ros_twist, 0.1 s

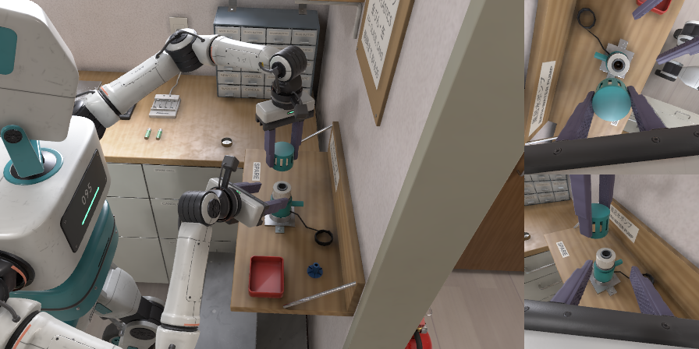R 509 119 150, 50 67 -55, 80 -59 0, 68. L 537 236 167, 1 -1 -100, -88 -48 0, 57. Base. Camera 495 -554 860, -1 72 -69, 100 3 3

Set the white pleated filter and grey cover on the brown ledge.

right_twist: {linear: {x: 0.054, y: 0.129, z: -0.025}, angular: {x: 0.00, y: 0.00, z: 0.00}}
right_gripper: {position: 0.068}
left_twist: {linear: {x: -0.013, y: 0.197, z: -0.002}, angular: {x: 0.02, y: 0.01, z: -0.04}}
left_gripper: {position: 0.047}
cmd_vel: {linear: {x: 0.000, y: 0.000}, angular: {z: 0.00}}
